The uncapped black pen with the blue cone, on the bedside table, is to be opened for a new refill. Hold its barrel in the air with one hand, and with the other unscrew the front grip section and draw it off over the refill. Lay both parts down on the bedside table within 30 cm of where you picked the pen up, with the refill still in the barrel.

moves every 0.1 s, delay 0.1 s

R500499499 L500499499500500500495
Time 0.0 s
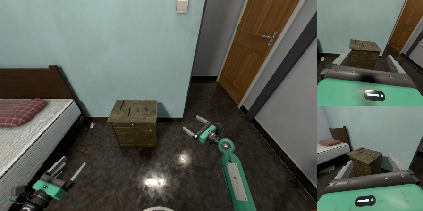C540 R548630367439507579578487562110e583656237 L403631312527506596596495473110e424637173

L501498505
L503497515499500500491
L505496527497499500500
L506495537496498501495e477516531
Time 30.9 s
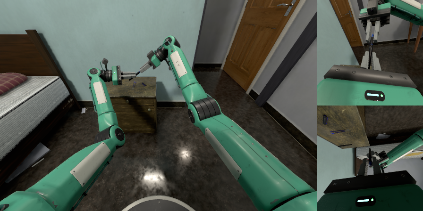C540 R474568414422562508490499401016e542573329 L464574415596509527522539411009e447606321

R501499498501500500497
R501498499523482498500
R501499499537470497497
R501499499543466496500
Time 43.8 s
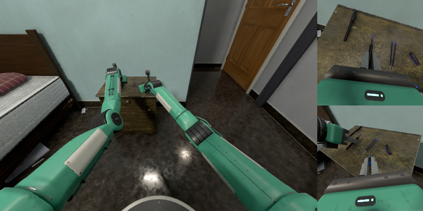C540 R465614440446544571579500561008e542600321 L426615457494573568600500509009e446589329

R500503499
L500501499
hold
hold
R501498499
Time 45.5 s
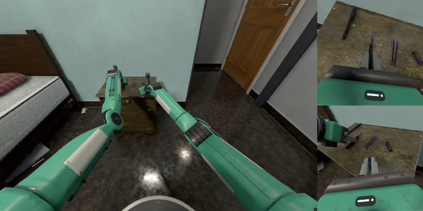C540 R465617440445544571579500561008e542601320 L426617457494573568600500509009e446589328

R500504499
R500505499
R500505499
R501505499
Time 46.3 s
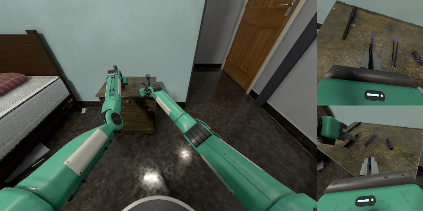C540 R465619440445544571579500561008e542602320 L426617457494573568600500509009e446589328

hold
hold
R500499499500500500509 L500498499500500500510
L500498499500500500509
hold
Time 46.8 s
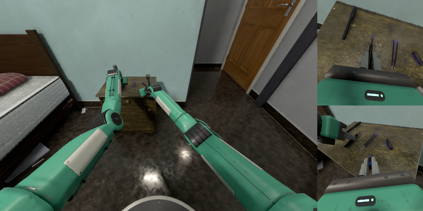C540 R465619440445544571579500561017e542601320 L426617457494573568600500509019e446589329

L501499498
R501496498 L501496498
R502490498 L501490498
R503483496 L500480497
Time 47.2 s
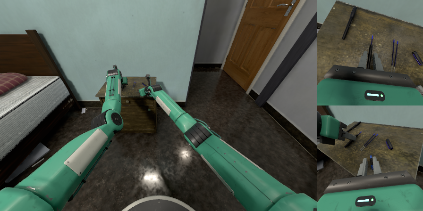C540 R465619440446544571579500561017e542601320 L426616457494573568600500509018e447589328

R505474493 L501471493
R508469488500501501523 L502465489500500500521
R512466484 L502461485
R513470483500500500532 L501463484500500500540
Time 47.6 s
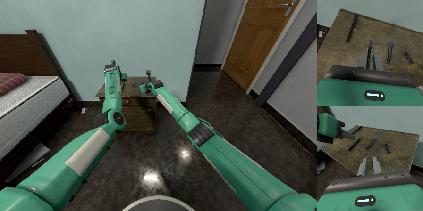C540 R467608436446544572580500560038e548603321 L426604454494573568600500509031e451588328

R512475484 L502468486
R508483488 L501479490
R504492495 L501490494
R501497498 L501497498
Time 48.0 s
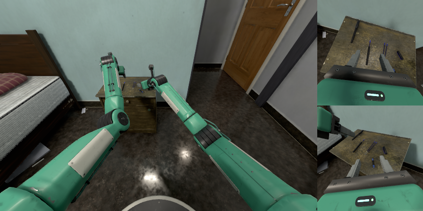C540 R472599431446544572580500560060e553605320 L427593449494573568600500509060e454588328

hold
hold
L500499499
hold
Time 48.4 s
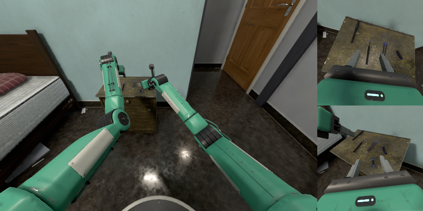C540 R472599431446544572580500560060e554605320 L427593449494573568600500509060e454588328

hold
hold
hold
hold
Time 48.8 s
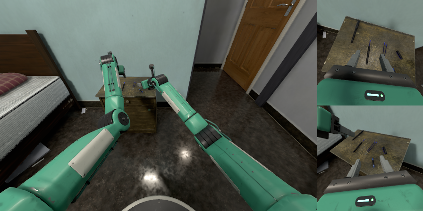C540 R472599431446544572580500560060e554605320 L427593449494573568600500509060e454588328

hold
hold
hold
hold
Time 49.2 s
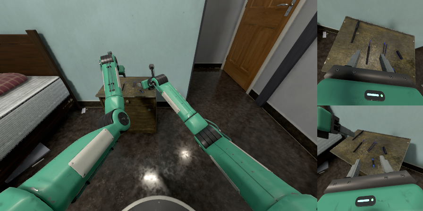C540 R472599431446544572580500560060e554605320 L427593449494573568600500509060e454588328

done
